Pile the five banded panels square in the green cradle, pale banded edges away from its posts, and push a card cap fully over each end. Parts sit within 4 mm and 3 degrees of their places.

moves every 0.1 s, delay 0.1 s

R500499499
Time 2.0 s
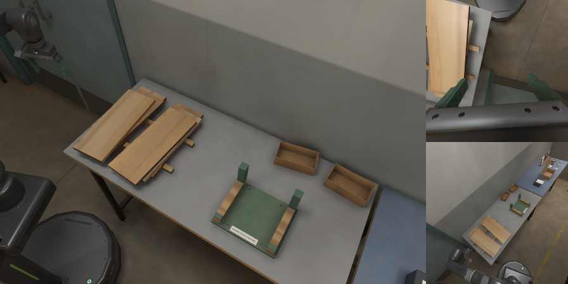C554 R338712492500600500402500519110e303625411

B499498499
B496493497
R500500499 B493486494
B489478491
B485471488
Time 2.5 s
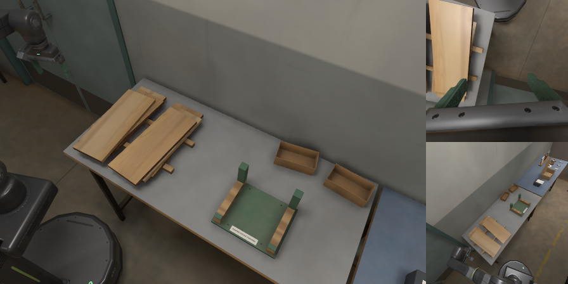C554 R342712489500600500402500520110e306625408

B481465485
B479460482
B476454480
B473450479
B471446477
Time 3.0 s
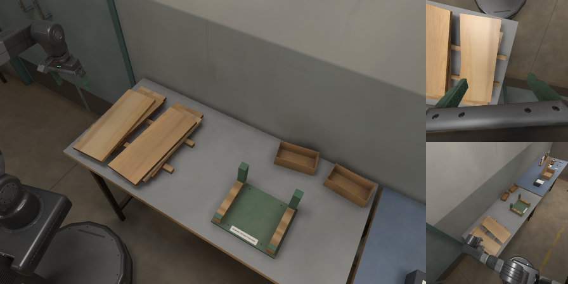C554 R372712467500600500404500527110e331625389

B469443475
B468440474
B467438474
B467438473
B467438473
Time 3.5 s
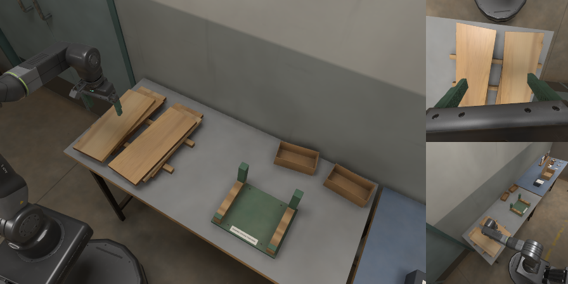C554 R406712438500600500407500536110e355625367

R499499499 B467439474
B468440474
B469443475
B471446477
B473450479
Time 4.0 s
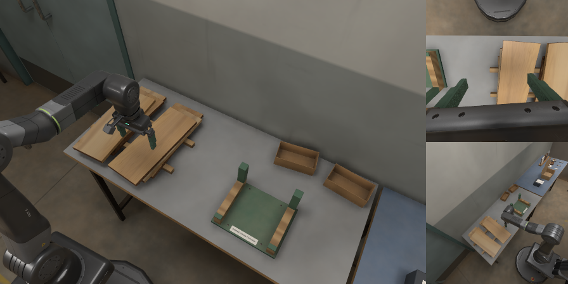C554 R443712399500600500411500545110e387625331

B476455480
B479460482
B482466485
B485472488
B489478491
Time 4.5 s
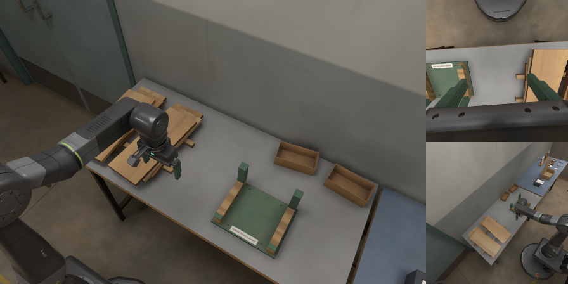C554 R462712375500600500414500551110e402625310

B493485494
B497493497
hold
hold
hold
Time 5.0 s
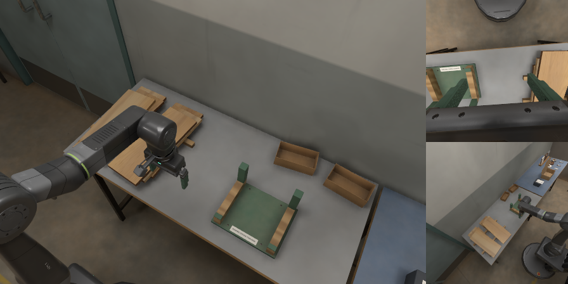C554 R466712371500600500415500552110e405625307

hold
R499500500500500500493
R495503507502501499500
R491508517503503499485
R484514530506505498500
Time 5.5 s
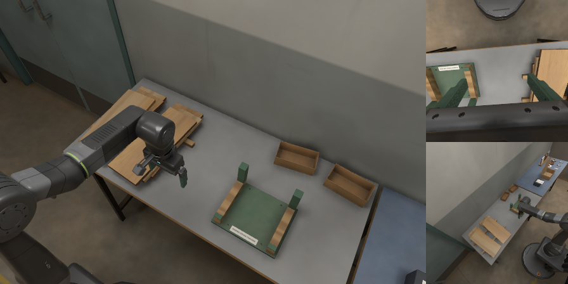C554 R464713374501600502416500554100e405625308

R478520543508506497488
R472523549510507498500
R469523551511507498493
R464522549511508499500
R460522547512508501493
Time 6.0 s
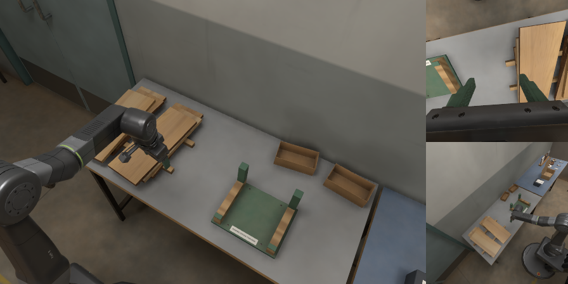C554 R449725400506598519423493564081e403628317

R457521545512507502500
R455520543512507503492
R451519540512507505500
R448518536512506506486
R448519534513506506500
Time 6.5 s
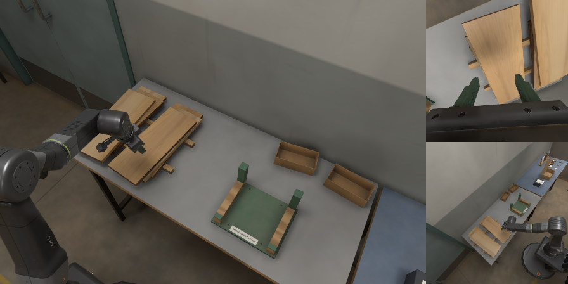C554 R426736421504593536432476570055e398630326

R451520534515505506479
R462524537520503506500
R476528538525502505500
R487528534530502503500
R493525525533502503500
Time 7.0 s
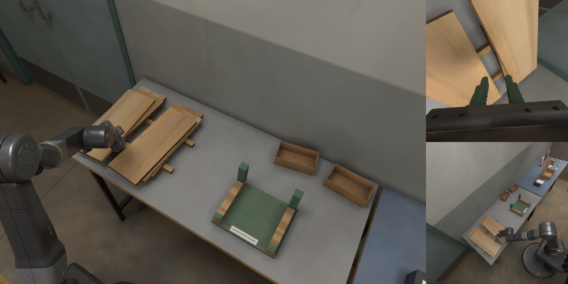C554 R406751443499570571441442557031e391639343

R489516504531504506500
R481508483526505511500
R474503464520507516500
R468503452516508519500
R466506449515509521500
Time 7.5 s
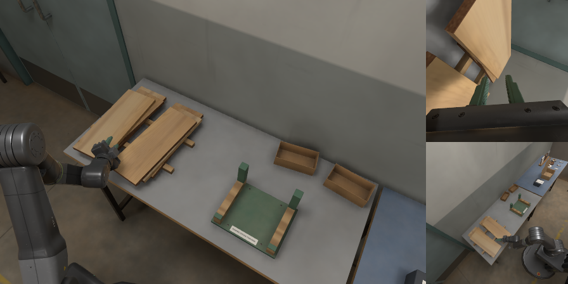C554 R394756432498533594464412530031e382647354

R468512451515509521500
R474520462517509519500
R482525474518508516500
R492525487515507511500
R500520496511505506500
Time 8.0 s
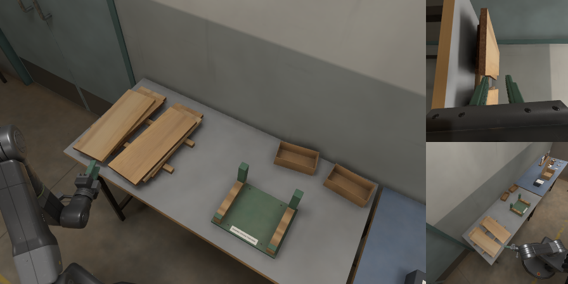C554 R382766415507505600497400505031e357674371

R502511500506503503500
hold
hold
hold
R501502504
R502505509
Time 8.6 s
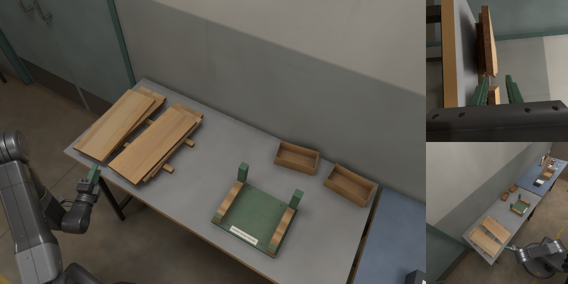C554 R383769415509500600500400500031e354680374

R503508514500501500500
R503509519
R502506520
R503502519
R502500515
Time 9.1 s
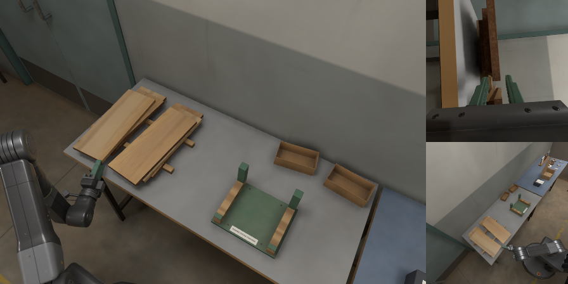C554 R384773425510500599500400500031e359682377

R501499509
R501499503
R501499500
hold
R500499499500500500469
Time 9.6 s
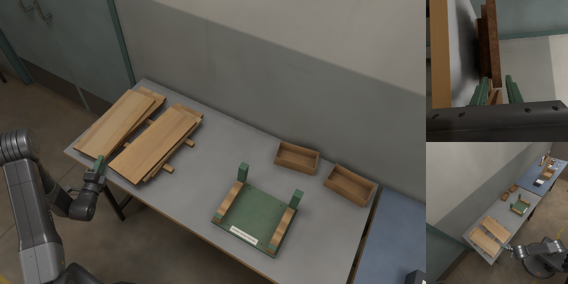C554 R384773429510500599500400500031e360682377

hold
hold
hold
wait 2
R500500498
R500500493
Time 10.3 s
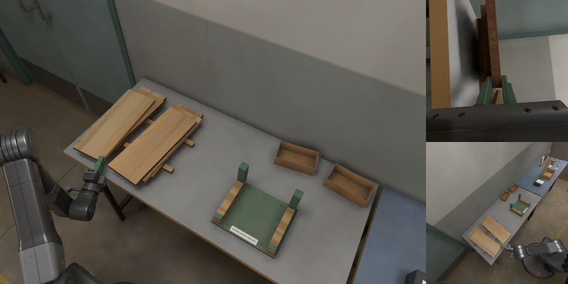C554 R384773429510500599500400500016e360682377

R499500486
R498500480
R498500477
R498500479
R499500483500500500515
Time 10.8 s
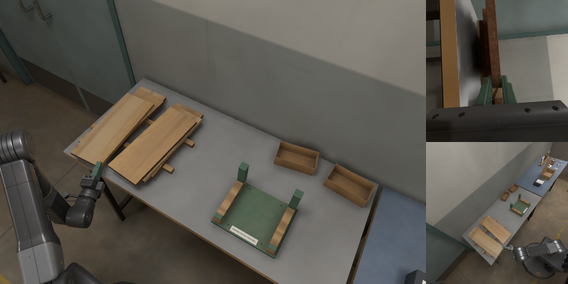C554 R383773420510500599500400500016e356683377

R500500489
hold
hold
hold
hold
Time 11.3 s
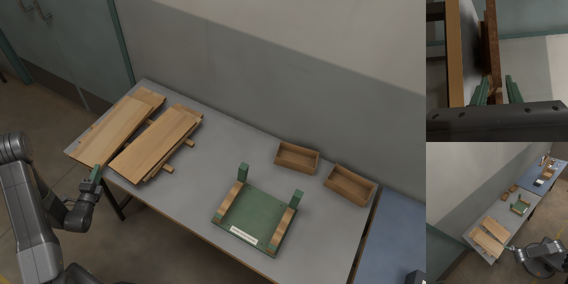C554 R383773418510500599500400500031e355684376

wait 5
R501498498
hold
R500499499
hold
R501500500
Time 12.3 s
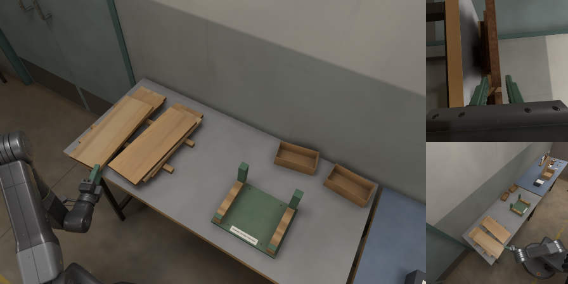C554 R383773418510500599500400500031e355684376

R501500505
R502499512
R502499517
R502500520
R502500518
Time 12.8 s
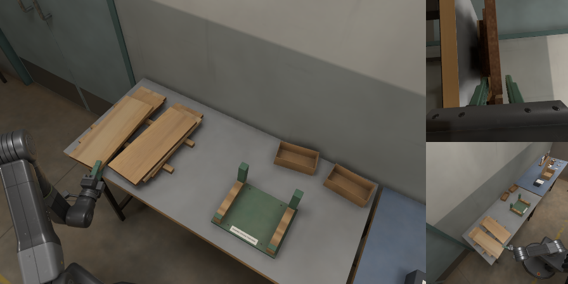C554 R384773424510500599500400500031e357683377

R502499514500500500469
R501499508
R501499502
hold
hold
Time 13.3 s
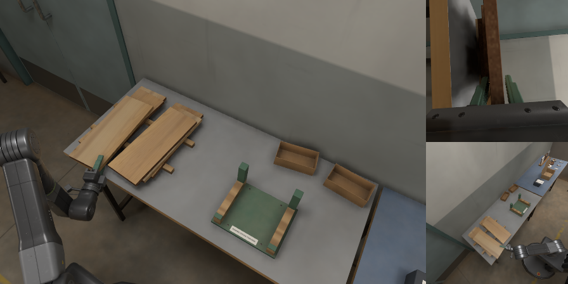C554 R384773429510500599500400500016e360682377

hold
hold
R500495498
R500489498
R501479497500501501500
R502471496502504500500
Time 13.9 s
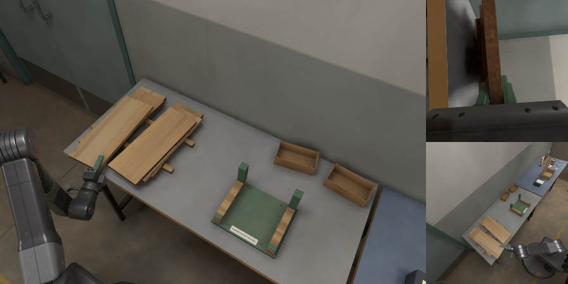C554 R384771429511502599500400502016e361675374

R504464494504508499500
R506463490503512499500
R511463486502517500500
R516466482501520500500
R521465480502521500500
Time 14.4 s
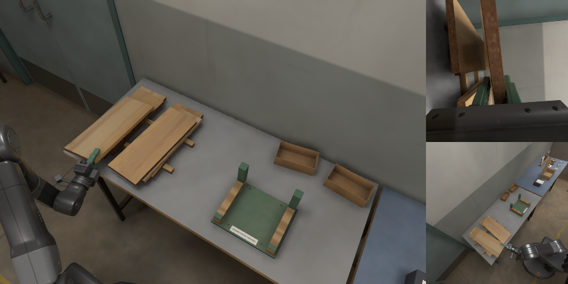C554 R388753424532503595500400503019e360657358

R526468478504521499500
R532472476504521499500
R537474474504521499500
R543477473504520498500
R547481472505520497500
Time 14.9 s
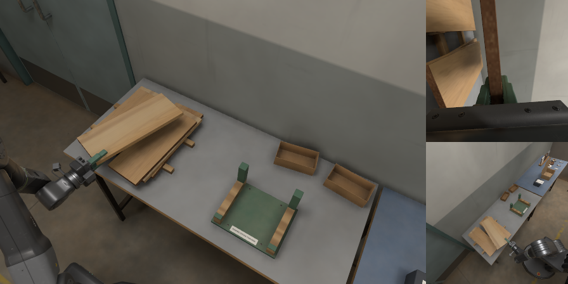C554 R405739411568505574503400504016e369644346

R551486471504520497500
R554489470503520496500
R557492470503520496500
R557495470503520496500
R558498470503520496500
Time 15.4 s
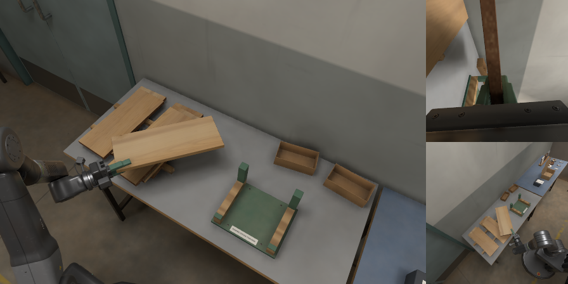C554 R433735396591505541504400503016e383641346

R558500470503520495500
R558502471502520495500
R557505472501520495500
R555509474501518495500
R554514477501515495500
